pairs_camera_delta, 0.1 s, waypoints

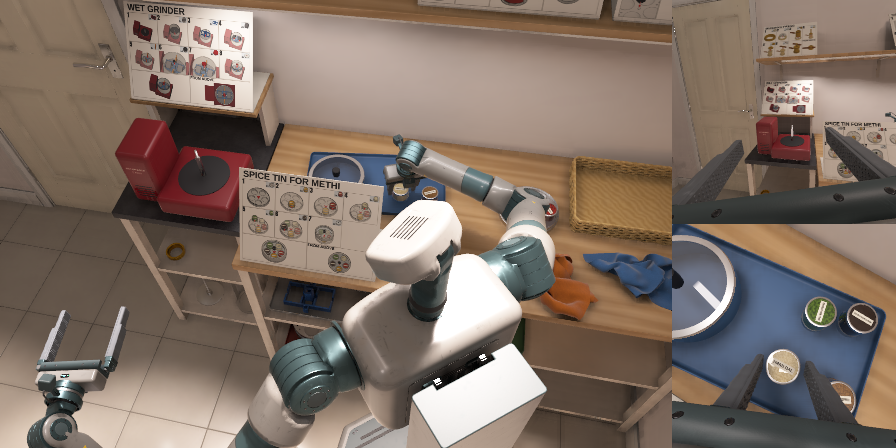R 208 -113 1897, 0 29 96, 98 -18 6, 64. L -524 199 1285, 4 -76 64, 98 -8 -16, 128. Base. Camera 1526, -6 -59 -81

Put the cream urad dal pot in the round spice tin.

R: position x=+0 y=+4 z=+5 rotation rx=+0.1 ry=+0.0 rz=+0.0 | L: position x=+1 y=+0 z=+0 rotation rx=+0.0 ry=+0.0 rz=+0.0 | base forward=+0 left=+1 turn_left=+0.1
